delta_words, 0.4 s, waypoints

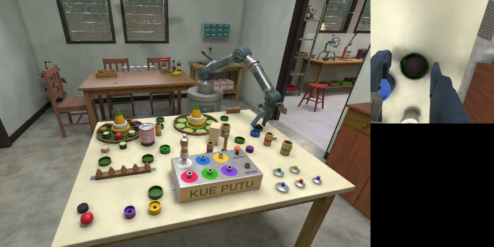R 594 654 1300, 3 96 28, 97 -10 23, 82. Base. Camera 694, 1 45 89, 100 -1 0

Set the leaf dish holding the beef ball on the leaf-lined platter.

R left 3 down 21 tipaway 0 open 1 B500500500
